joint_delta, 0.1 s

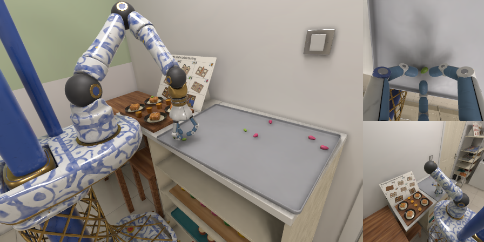R joints -27 48 -63 136 72 45 12, 343 -144 25, 0 0 -100, -21 -98 -1, 26, tips 0 -21 133, 18 10 132, -18 10 133. Torso joints 586. Base. Camera -90 -699 460, 55 70 -46, 75 -65 -11

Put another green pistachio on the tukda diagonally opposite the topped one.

R493515488498511515641501t500500500i500500500m500500500 B500500500
